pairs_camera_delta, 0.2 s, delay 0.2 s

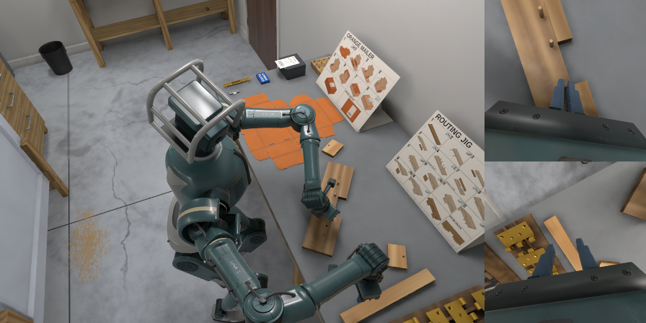R 335 373 999, 8 65 76, -14 -74 65, 41. L 332 187 1308, 46 31 83, 61 56 -55, 6. Base. Camera 1176, -8 -65 -76

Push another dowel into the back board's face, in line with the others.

R: position x=+0 y=+0 z=+0 | L: position x=+1 y=-1 z=+0 rotation rx=-0.2 ry=+0.3 rz=-0.3 grip=+16 | base forward=+0 left=+0 turn_left=+0.0
